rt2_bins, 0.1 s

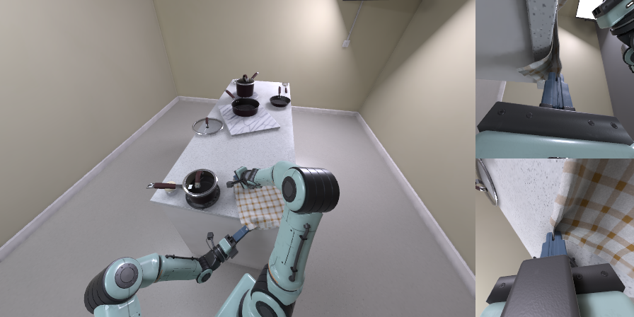R 367 -455 977, 67 -22 -71, -71 10 -70, 3. L 175 -296 911, -14 -99 7, -4 8 100, 2. Camera 10 -61 1623, 48 -54 -69, -75 -67 0

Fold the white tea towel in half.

0 128 128 128 128 128 128 241 128 128 128 128 128 128 254
